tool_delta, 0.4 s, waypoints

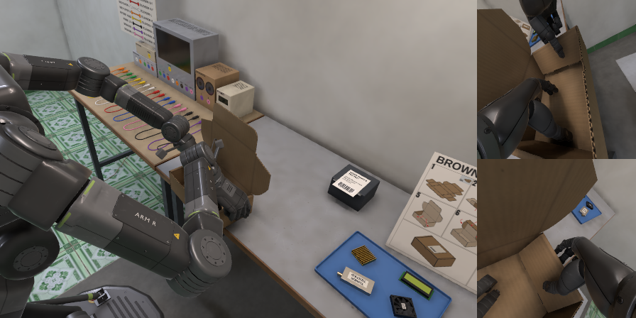R 18 705 647, -4 99 13, 94 8 -34, 48, tips 18 8 125, 24 87 125, 6 54 126, -10 40 66, -22 39 59. L -77 740 781, 2 100 -1, -89 2 46, 91, tips 16 8 124, 24 -97 126, 6 -99 124, -10 -40 65, -21 -40 58. Base. Camera 1555, 3 61 79, 100 -6 0

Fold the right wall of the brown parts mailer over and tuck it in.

R499502500501501499478t498513499i500494500m500494498r500500497l501500498 L501505512499500500485t499496501i500500500m500501501r500500500l500500500 B500500500
